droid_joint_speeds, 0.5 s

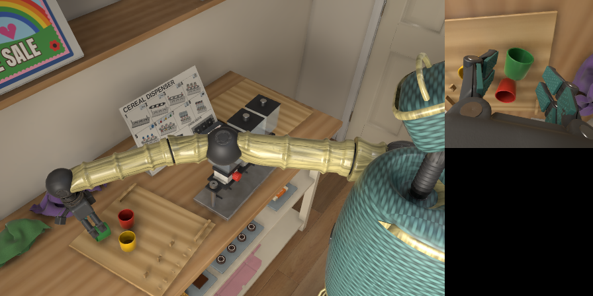R joints 91 -12 71 31 103 93 -22, 928 160 99, -11 -20 -97, 89 -45 -1, 74. Torso joints 692. Base. Camera 218 782 1229, 28 -68 -67, -91 -41 3

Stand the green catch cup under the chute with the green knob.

[-0.10, 0.02, -0.03, 0.03, -0.04, -0.11, 0.03, 0.33, 0.000, 0.000, 0.000, 0.000]
